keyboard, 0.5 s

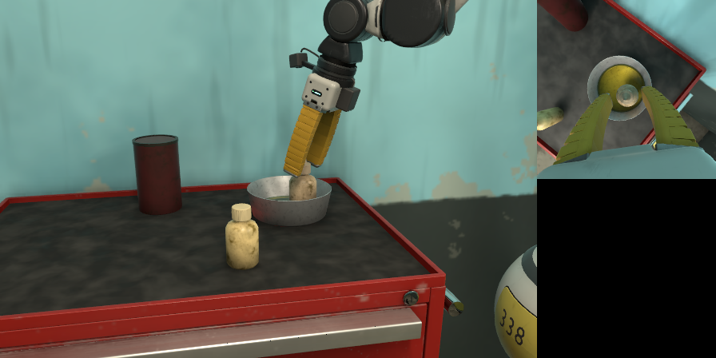R 59 226 829, -27 95 17, 54 0 84, 57. Camera 313, 0 29 96, 100 1 0

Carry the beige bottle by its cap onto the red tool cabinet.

> a1 f4 w1 x40
